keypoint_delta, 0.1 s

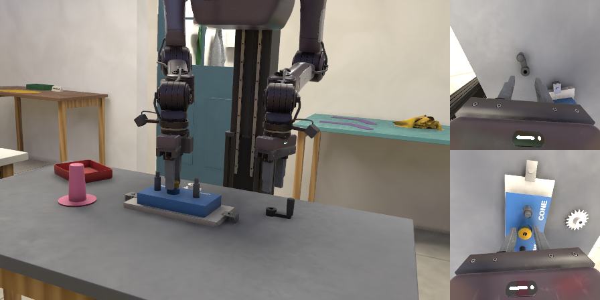R -113 292 959, 0 100 0, 21 0 98, 36. L 130 285 950, 0 100 0, -63 0 -77, 42. Base. Camera 362, 1 21 98, 100 -5 0

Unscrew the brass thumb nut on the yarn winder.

R501500500507500535492499464 L500500500
